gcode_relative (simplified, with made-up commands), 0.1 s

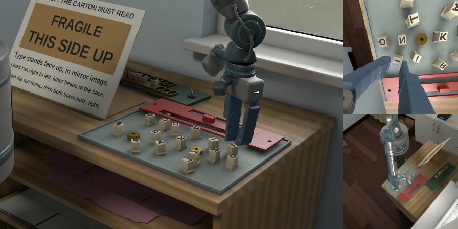R 588 -290 54, 0 0 -100, 7 100 0, 26. Base. Camera -241 -1151 576, 56 74 -37, 81 -58 6

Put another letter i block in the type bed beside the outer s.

G91 G1 X0.0 Y-0.5 Z-5.7
